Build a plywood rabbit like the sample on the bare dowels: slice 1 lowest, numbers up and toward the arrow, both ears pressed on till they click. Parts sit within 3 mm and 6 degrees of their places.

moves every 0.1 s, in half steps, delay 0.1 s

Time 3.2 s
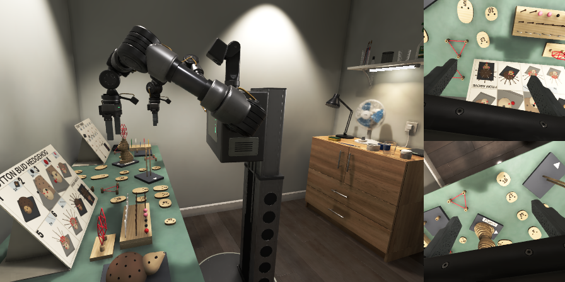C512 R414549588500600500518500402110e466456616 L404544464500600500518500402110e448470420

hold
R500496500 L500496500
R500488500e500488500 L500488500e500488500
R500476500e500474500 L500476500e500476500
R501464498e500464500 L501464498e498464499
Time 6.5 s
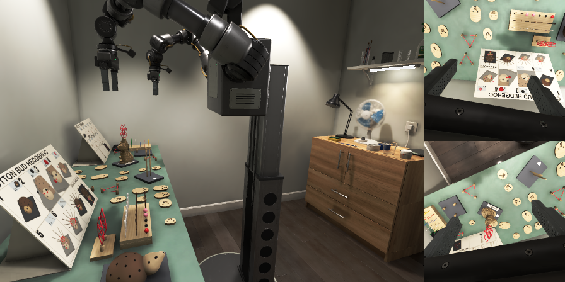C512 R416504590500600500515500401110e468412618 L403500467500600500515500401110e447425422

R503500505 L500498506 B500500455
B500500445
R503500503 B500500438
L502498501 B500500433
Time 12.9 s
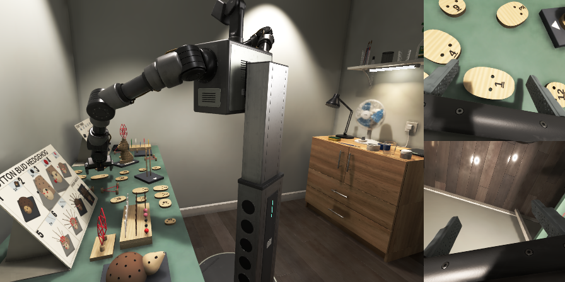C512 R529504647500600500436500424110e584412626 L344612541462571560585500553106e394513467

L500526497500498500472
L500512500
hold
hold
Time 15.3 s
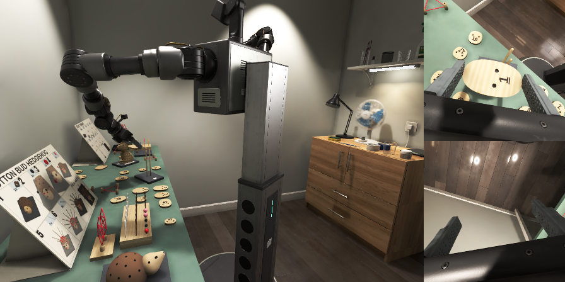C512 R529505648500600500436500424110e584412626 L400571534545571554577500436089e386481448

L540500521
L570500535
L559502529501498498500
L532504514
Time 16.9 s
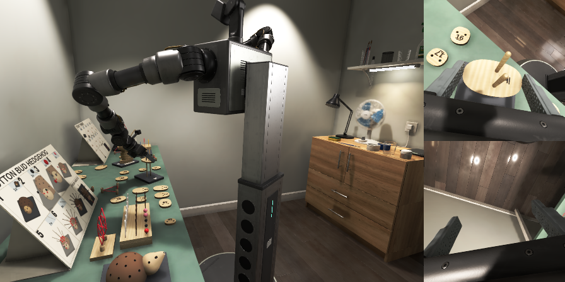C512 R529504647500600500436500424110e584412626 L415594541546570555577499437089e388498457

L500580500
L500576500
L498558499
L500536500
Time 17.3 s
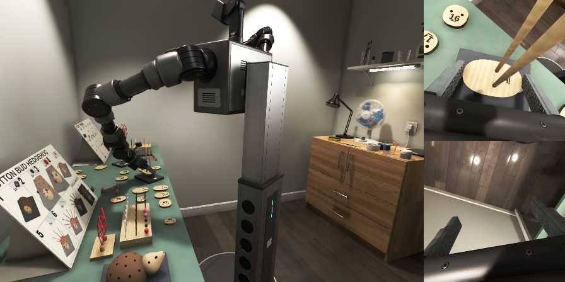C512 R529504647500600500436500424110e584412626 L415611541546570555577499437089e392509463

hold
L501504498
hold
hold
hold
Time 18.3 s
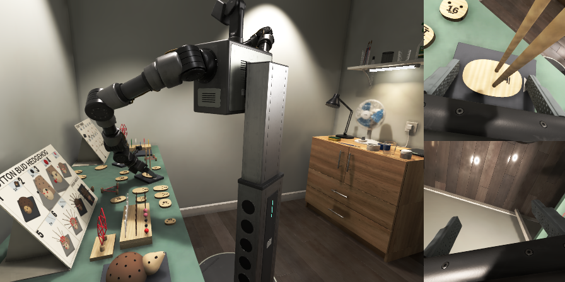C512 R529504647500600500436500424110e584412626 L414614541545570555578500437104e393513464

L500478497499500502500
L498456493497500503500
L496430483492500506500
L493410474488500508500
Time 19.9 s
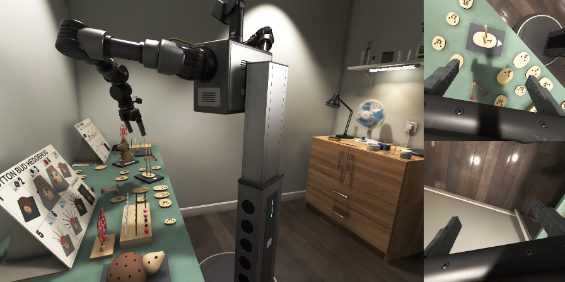C512 R529505648500600500436500424110e584412626 L408549518519595524578501437104e387457445

L496472486
L498490496
hold
hold
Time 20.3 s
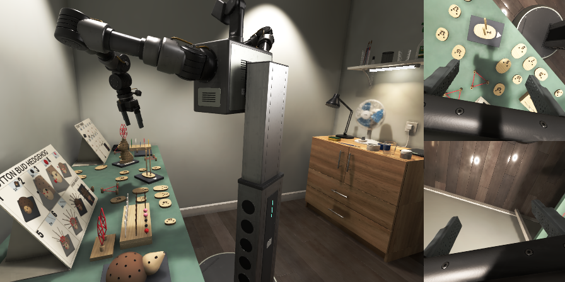C512 R529504647500600500436500424110e584412626 L407541515516597520578500437104e388451444

hold
B500500502
B500500507
B501500513
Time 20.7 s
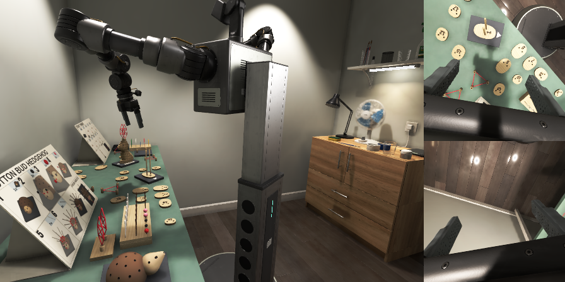C512 R529504647500600500436500423110e584412626 L407541515516597520578500437104e388451444

B501500518
B501500523
L500500497 B502500528
R498500499 L500500497 B503500533
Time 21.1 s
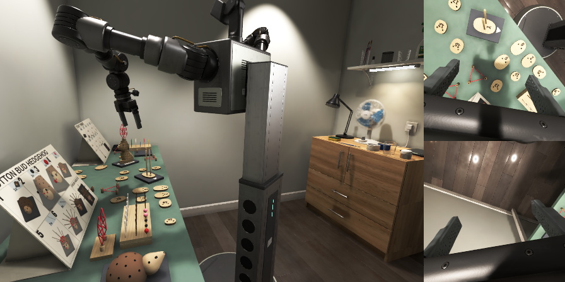C512 R521505647500600500440500420110e577412628 L406541508515597521581500441104e391451437

B502500538
L498500499 B502500542
B503500547
R500498497 B503500551
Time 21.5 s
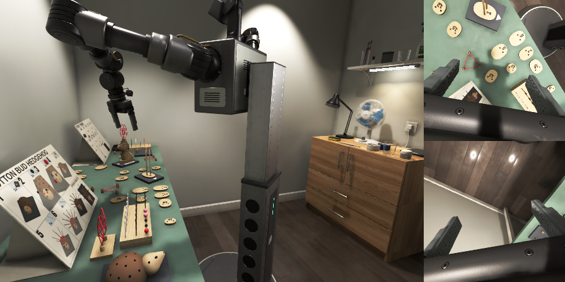C512 R503505645500600500449500414110e561412633 L404541494513597522587500451104e398451421

B503500556
B504500559
B504500563
B504500567
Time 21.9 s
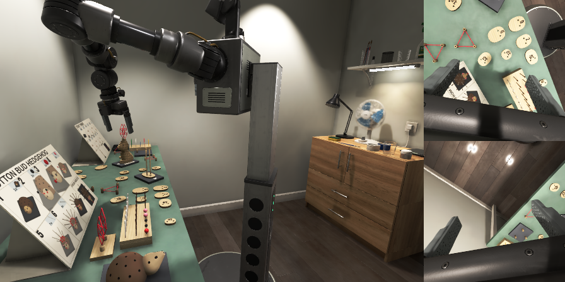C512 R477504639500600500464500407110e537412636 L405541474509597524594500466104e411451401

R498500499 L500500497 B504500569
B504500573
B505500575
B505500578
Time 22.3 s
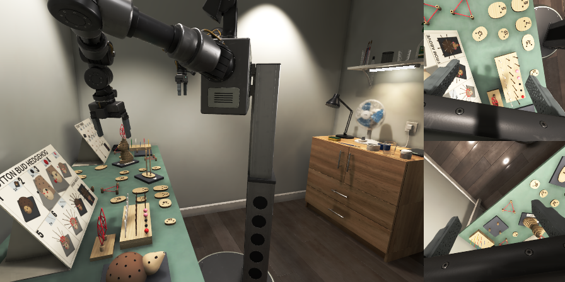C512 R447505624500600500484500401110e506412634 L411541448504597525599500486104e432451377

B505500581
B505500584
R501498498 B505500585
B505500585
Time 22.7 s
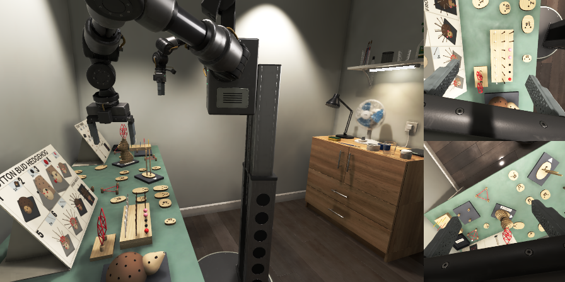C512 R417505601500600500508500400110e471412624 L425541421498597526599500510104e462451357

L503500500 B505500587
B505500586
B506500586
B506500587
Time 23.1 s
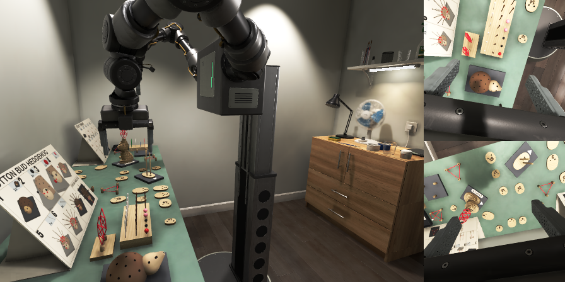C512 R392504568500600500534500406110e439412605 L446541396491597524594500535104e498452344

R500500500 B505500587
B505500587
B505500586
B505500585
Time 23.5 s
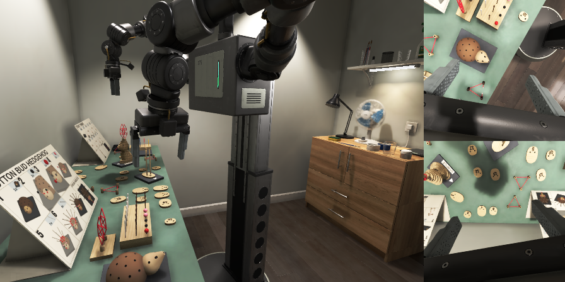C512 R376505530500600500557500418110e412412577 L473541378485597521581500558104e536452341

B506500583
B506500581
B505500578
B504500577
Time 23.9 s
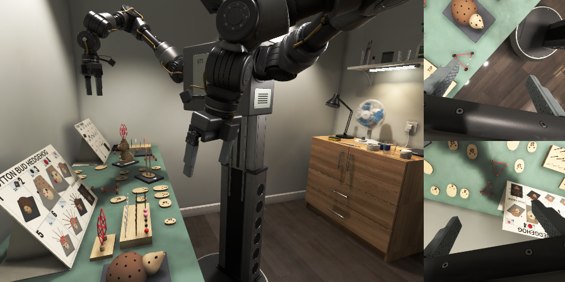C512 R371504491500600500575500434110e394412546 L502541367480597517564500576104e573452347

B505500574
B505500571
B504500567
B504500563
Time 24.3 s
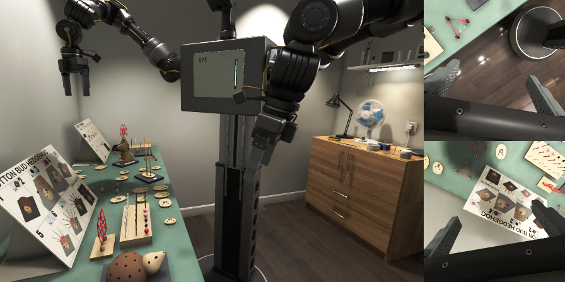C512 R375504456500600500588500452110e385412514 L530541364477597512546500589104e603452360

B504500560
L499498502 B504500556
R500500503 B503500551
B503500547
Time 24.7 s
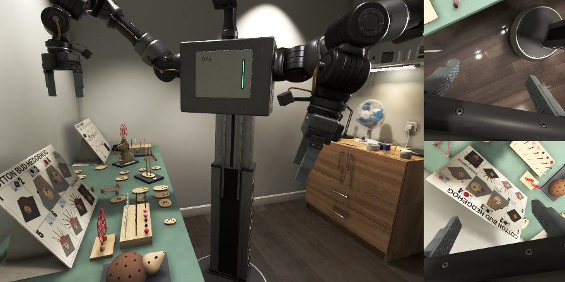C512 R383504428500600500595500469110e383412488 L552541366475597508529500596104e625452376

B503500541
L497500500 B503500537
R499500502 B502500533
B502500528
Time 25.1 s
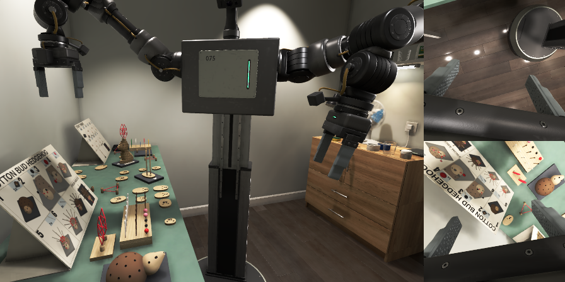C512 R392504410500600500598500482110e384412469 L568541370475597504516500599104e639451389

B501500523
R499500502 B501500516
R497500503 B501500512
L497500500 B501500507
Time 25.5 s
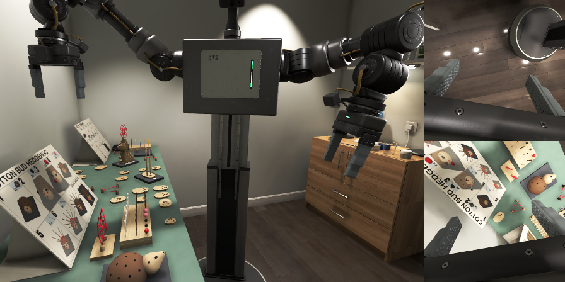C512 R399505401500600500599500489110e386412459 L576541373474597503509500600104e646452397

hold
hold
L500498500
hold
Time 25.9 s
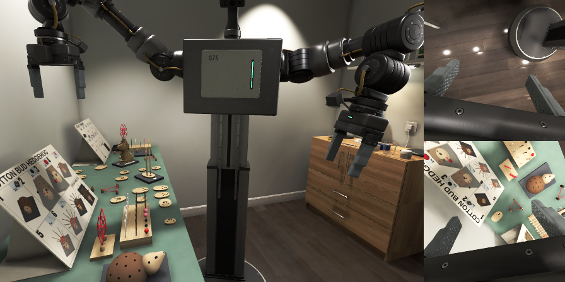C512 R399505399500600500600500490110e386412457 L577541374474597502508500600104e647452398

hold
hold
hold
R497500500
R493500499497498500500
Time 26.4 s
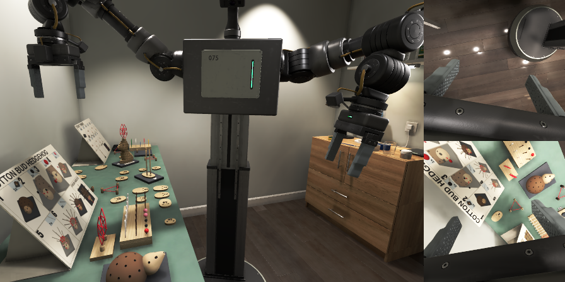C512 R399505399500600500599500490110e386412457 L577541374474597502508500600104e646451398

R486498498493498499500
R479498498487496500500e486506530
R469498497484494500500e482508540
R461498496479492500500e477516549
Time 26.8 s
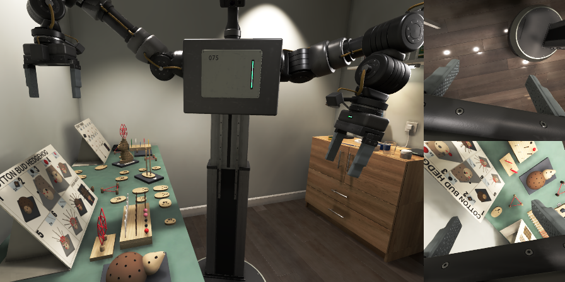C512 R396504399500600493600499492110e384413461 L577541374474597502508500600104e646451398

R458500494476492501500e472522558
R457502492472490502500e468530562
R454504490469490503500e465540567
R453506487466488503500e463550568
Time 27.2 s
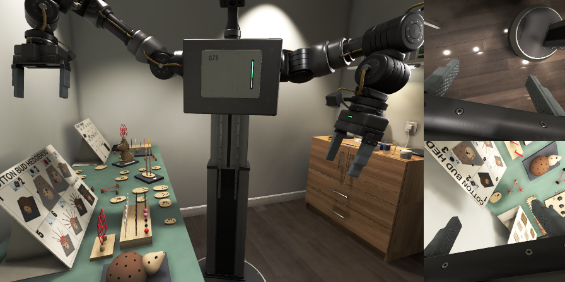C512 R387504397501597475600499499110e378417472 L577541374474597502508500600104e646451398

R459510484464486506500e463560566
R466514479464486509500e464570558
R472516471464486509500e465578551
R481516463463486510500e467584540
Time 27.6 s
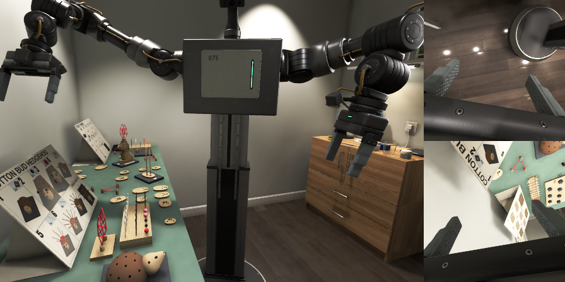C512 R378507393500587451599504509110e370430486 L577541374474597502508500600104e646452398

R490516455461484512500e469590531
R503516450463484513500e472592518
R514512443463486516500e475596502
R524506437465486517500e479592488
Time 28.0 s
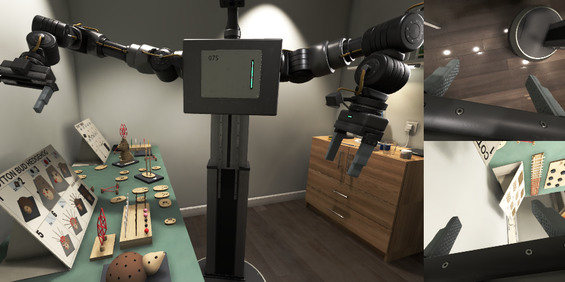C512 R377510384501571430597517518110e364448492 L577541374474597502508500600104e646452398

R535500433468486520500e483584470
R544494432470486520500e487574463
R549486432472486521500e491564458
R554480436473488519500
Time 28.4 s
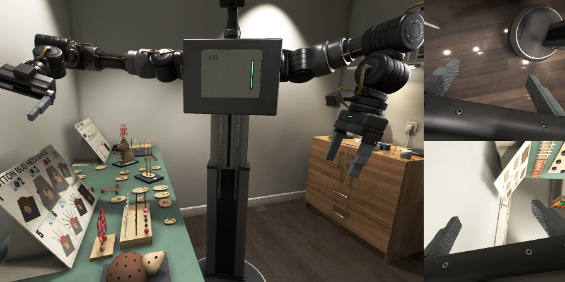C512 R385510370500553415591535522110e360466487 L577541374474597502508500600104e646451398

R556474440475490521500e498550443
R556472445478490520500e502538442
R554470451480492520500e504524443
R552470457485492518500e504514446
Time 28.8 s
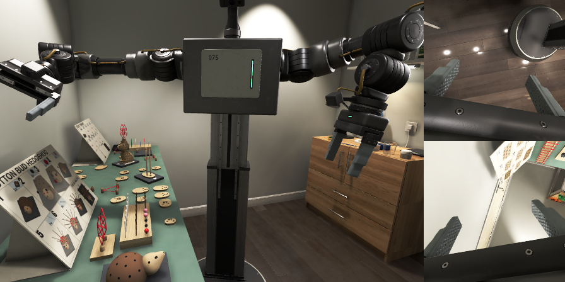C512 R396505357500538407583552521110e360477476 L577541374474597502508500600104e646451398

R545472465486494517500e506508453
R539472473487494515500
R531478479490496512500
R523484485494498508500
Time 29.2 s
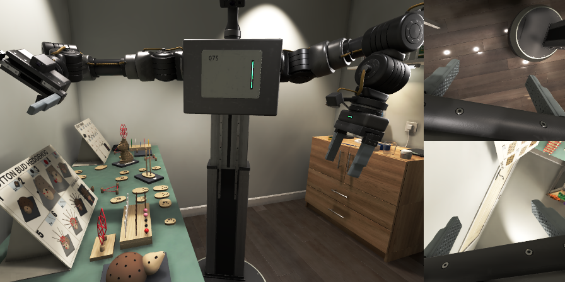C512 R405499350501529404575563519110e361480466 L577541374474597502508500600104e646452398

R516490490496498505500e504498483
R508492496497500503500
R503496500499500502500
hold
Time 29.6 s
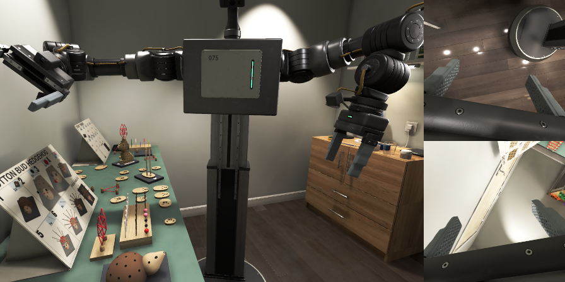C512 R408497348500526404572567518110e361480462 L577541374474597502508500600104e646451398

hold
hold
R501506496503498503500
R502526486508496509500
R505556473516492519500e508506465
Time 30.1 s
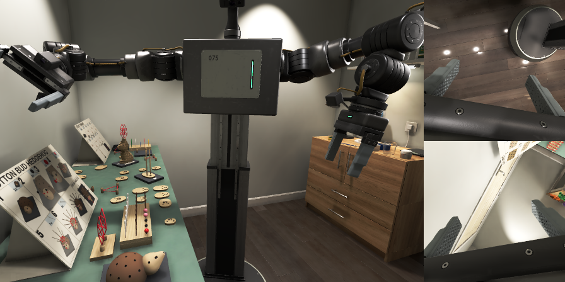C512 R408497348500527404572567519110e361480461 L577541374474597502508500600104e646451398

R508590460524488528500e514508446
R510614451533482538500e521504426
R511638449541474548500e531504411
R509648455547468556500e540500400
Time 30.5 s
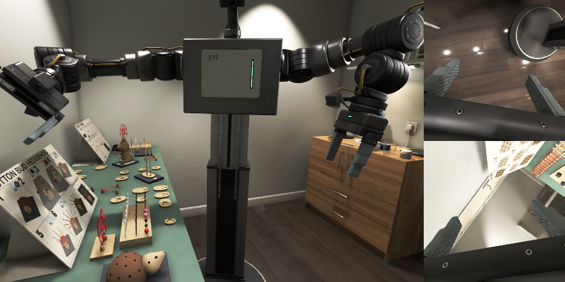C512 R410514340502543410556575536110e364481451 L577541374474597502508500600104e646451398

R500648466552462562500e550492393
R487636478554460566500e560482391
R468614489556460568500e566470394
R450584494556460568500e572464399
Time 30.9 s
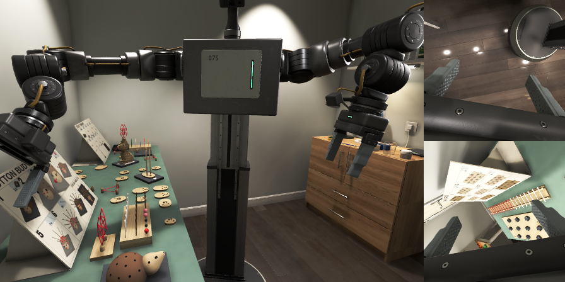C512 R409545332498573431507569572110e374480429 L577541374474597502508500600104e646451398

R434546497551464564500e573458410
R426514501546470560500e574454424
R426486501540476552500e568454437
R436468501532484543500e561460449
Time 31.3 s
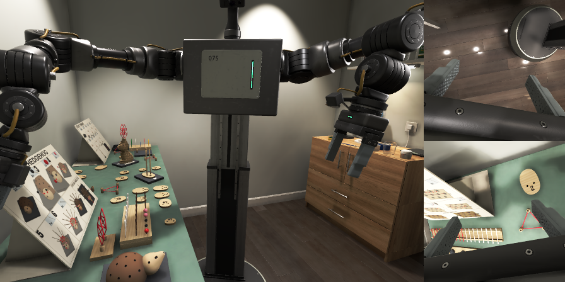C512 R396558331474587459461530587110e389472410 L577541374474597502508500600104e646452398

R448462500524490533500
R466470500515494523500
R483484499508498512500
R494496500
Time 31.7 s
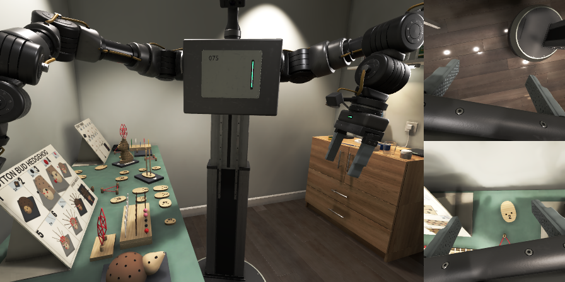C512 R385551331456585471448502586110e399465403 L578541374474597502508500600104e646452398

hold
R499500502500500500500
R500500500
R499510502
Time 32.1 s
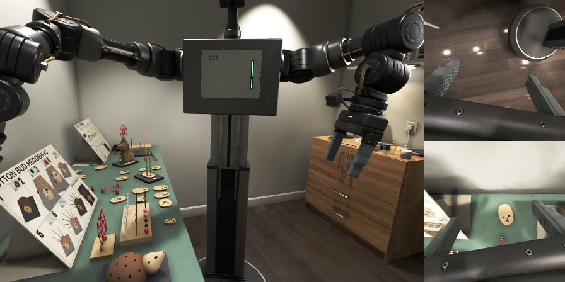C512 R385550331455585473448500586110e400465402 L577541374474597502508500600104e646451398

R496534505
R492562506
R492592506500502500500
R495610506500502500464
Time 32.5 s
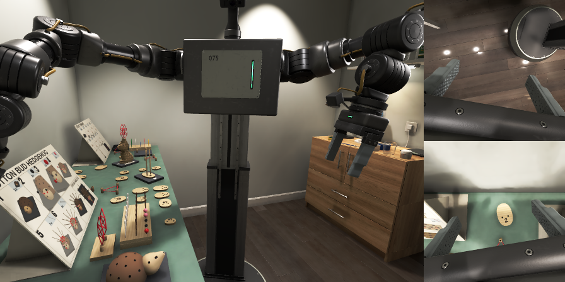C512 R383559332455585473449500586110e400470402 L578541374474597502508500600104e646452398

R496618505
R499602502
R502582501
R502552501
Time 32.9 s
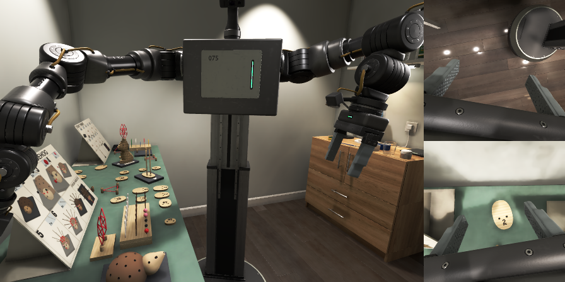C512 R383582333454585474449499586081e404485400 L577541374474597502508500600104e646452398

R502524501
hold
hold
hold
R497546503500496500500
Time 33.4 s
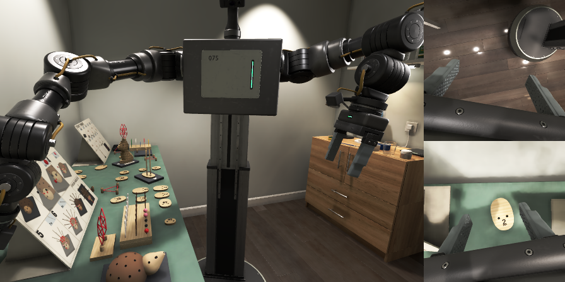C512 R383587333454585473449500586074e406491399 L577541374474597502508500600104e646452398

R493594505500492500500
R494618508500492500500
R493610505497492500500
R496584505
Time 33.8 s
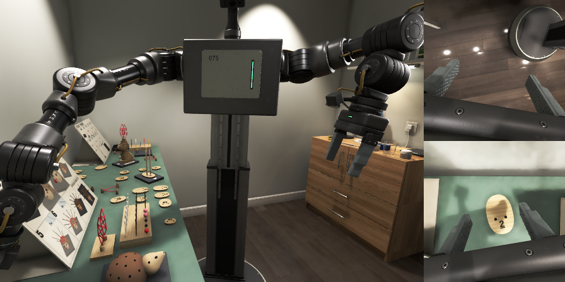C512 R382603333456585472446500584074e411503400 L577541374474597502508500600104e646452398

R500554503
R502532501
R502524501
hold
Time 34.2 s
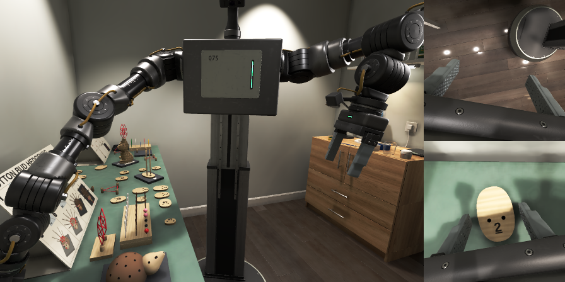C512 R382616334456585470444501583074e420517402 L577541374474597502508500600104e646451398

hold
hold
R500502500500500500472
hold
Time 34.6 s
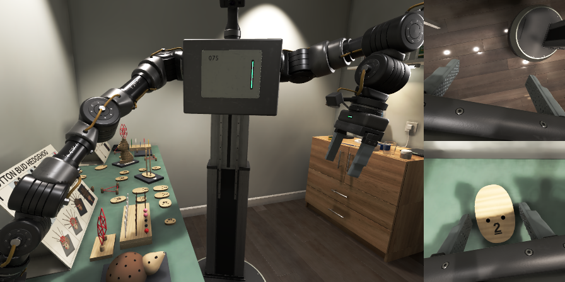C512 R382618334456585470444500583074e423519402 L577541374474597502508500600104e646452398

hold
hold
hold
hold
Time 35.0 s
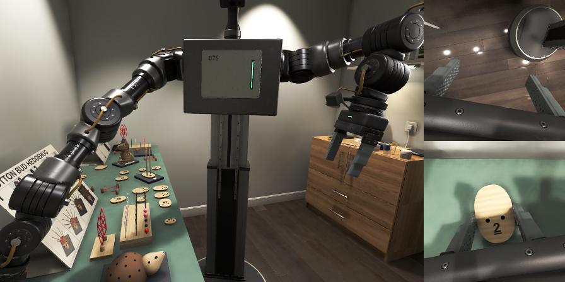C512 R381618334456585470444500583057e423520402 L577541374474597502508500600104e646452398

R502498501500500500490
R506482505
R515460510500502500500e432442500
R536436522501508498500
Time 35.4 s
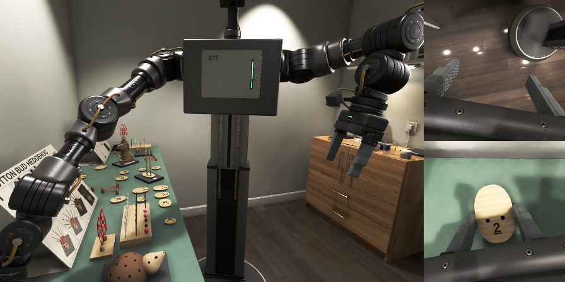C512 R382617334456584470444500583057e420517402 L578541374474597502508500600104e646452398

R557424532501512498500
R568418537500512500500
R572424539502514501500
R573430541503516500500
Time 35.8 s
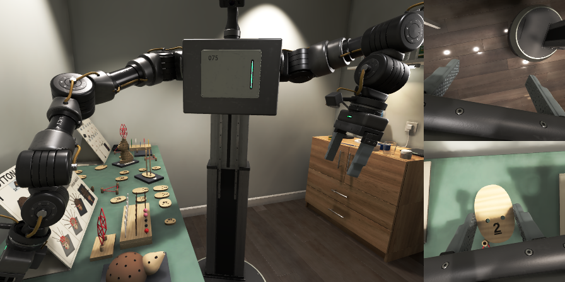C512 R393602340454585472450501586057e406502402 L577541374474597502508500600104e646451398

R575432542503516500500
R576432543500516500500e525458474
R576436543502514501500e537446466
R563448537502512501500e541448467
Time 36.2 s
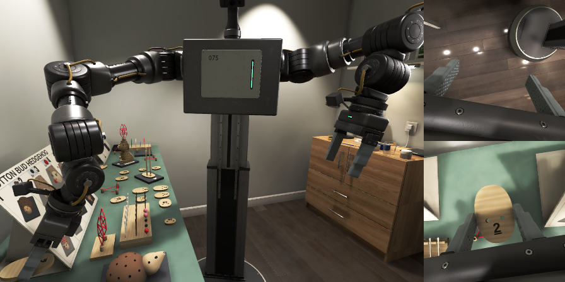C512 R409588349452585477459501591057e407494400 L577541374474597502508500600104e646451398

R545462527502508501500e533460476
R522480514e519478487
R506494505e511492493
hold
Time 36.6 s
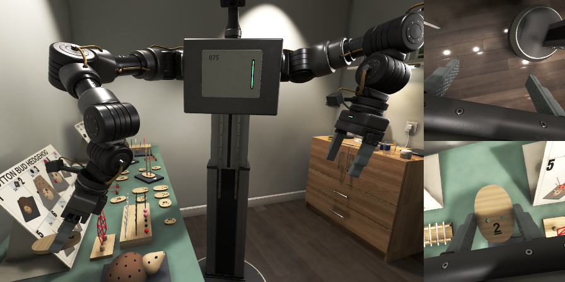C512 R419579354450585480464501593057e413485395 L578541374474597502508500600104e646451398

hold
B499500499
B491500491
R502498501 B476501474
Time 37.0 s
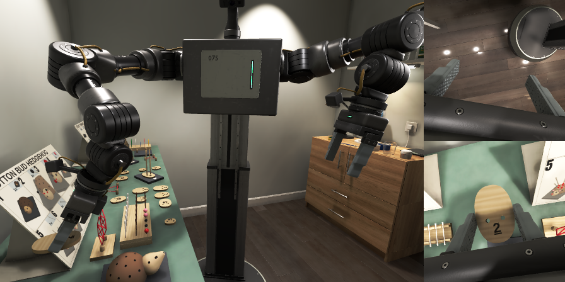C512 R418579355450585481464501593057e413485395 L577541374474597502508500600104e646451398

R496496507 L498496506 B462501457
L493492515 B452502446
B448503442
B451503445
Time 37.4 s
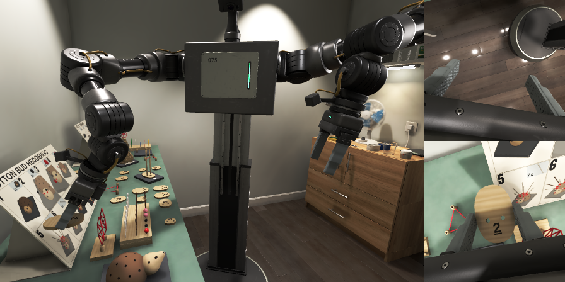C512 R406580380449585487475500597057e405485422 L566542381475597506519499598104e638451400

R504500498500502500500 B459502457
B474501474
R504504485 B489500489
L502506488 B496500491
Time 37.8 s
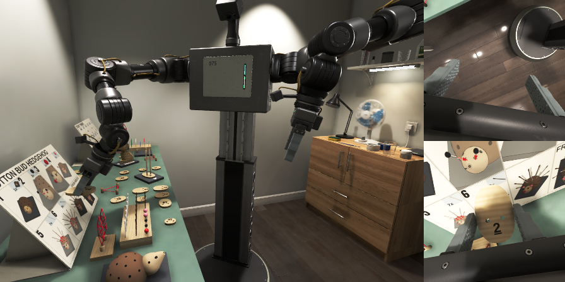C512 R395579417447585493489502599057e400485455 L554540396476597508532500595104e627451402

R498504493 B493500480
B486501463
R497496513 B481501450
L497492513 B477501441
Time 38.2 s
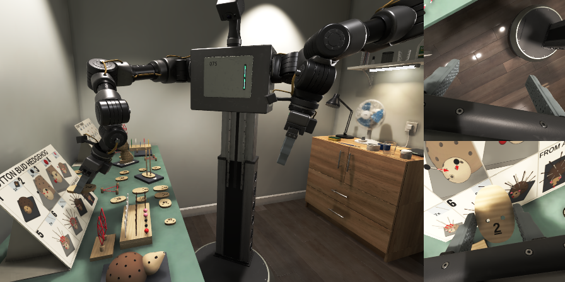C512 R391580425447585498495500600057e398485466 L548542395476597511538499593104e621452399

L498496506 B473502434
R500500500 B471502428
B471502427
L500500500 B471502428
